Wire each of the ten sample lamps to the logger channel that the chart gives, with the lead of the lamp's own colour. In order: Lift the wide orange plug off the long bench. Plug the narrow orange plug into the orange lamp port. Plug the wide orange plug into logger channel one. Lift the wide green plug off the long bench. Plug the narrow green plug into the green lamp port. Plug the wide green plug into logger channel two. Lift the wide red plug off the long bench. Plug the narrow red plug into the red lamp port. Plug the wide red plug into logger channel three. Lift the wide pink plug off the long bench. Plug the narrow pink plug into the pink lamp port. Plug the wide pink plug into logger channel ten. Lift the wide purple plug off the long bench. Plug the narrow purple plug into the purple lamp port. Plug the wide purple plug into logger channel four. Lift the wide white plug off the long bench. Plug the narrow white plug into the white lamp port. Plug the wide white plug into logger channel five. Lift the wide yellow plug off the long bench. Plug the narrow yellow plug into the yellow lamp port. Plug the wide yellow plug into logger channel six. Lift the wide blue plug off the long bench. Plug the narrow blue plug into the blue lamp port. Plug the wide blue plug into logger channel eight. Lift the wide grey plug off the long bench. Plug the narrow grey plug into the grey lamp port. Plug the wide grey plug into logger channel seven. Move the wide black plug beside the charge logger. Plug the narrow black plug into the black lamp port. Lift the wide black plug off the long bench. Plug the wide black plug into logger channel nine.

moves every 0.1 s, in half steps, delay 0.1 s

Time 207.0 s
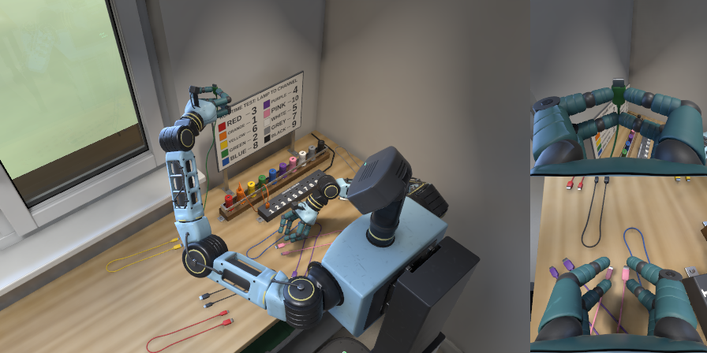C544 R516807488438571466452500588021t518481631i519518631m481519631r481481631e626779506 L466677515541500591591500459010t519513608i519487608m481494609r481506609e459735417

L512460516500498500500
L510460513
L511460510
L510462506
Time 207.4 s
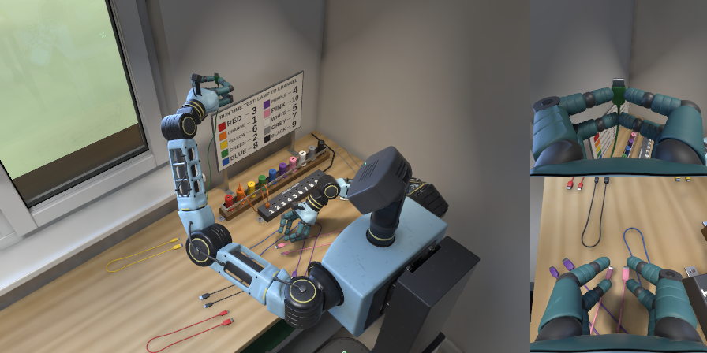C544 R516807488438571466452500588021t518481631i519518631m481519631r481481631e626779506 L468671519540500592592500460010t519513608i519487608m481494609r481506609e462729421

L510464502
L509468500e508468503
L507470497
L507474497
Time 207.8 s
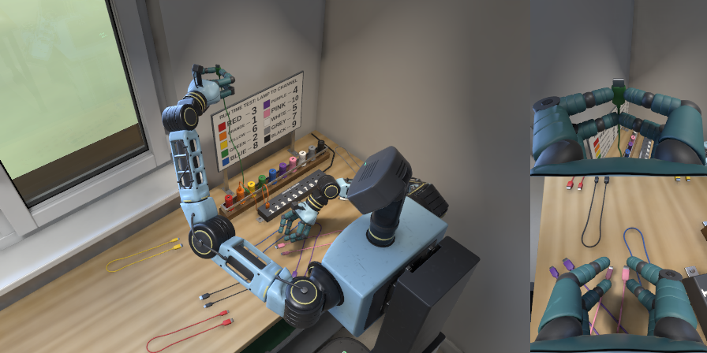C544 R516807488438571466452500588021t518481631i519518631m481519631r481481631e626779506 L469665520540500592592500460010t519513608i519487608m481494609r481506609e464723423

L506476495
L507480497
L505482497
L505488497
